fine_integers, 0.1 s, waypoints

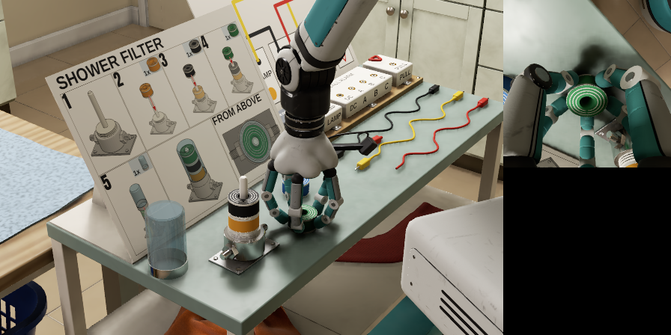R 667 62 23, 0 0 -100, -29 96 0, 43, tips 0 -30 147, 28 -9 147, 18 24 147, -17 24 147, -28 -9 147. Camera -340 563 730, 81 -33 -49, -38 -92 -1
66657,6216,2301,4558,-31057,28,4291,0,-2955,14724,2775,-888,14716,1757,2356,14686,-1710,2395,14722,-2802,-923,14694

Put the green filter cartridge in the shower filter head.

66643,6211,2406,4414,-31089,15,2444,0,-871,13651,4,-45,13117,31,39,13103,6,-16,13042,-47,6,13107
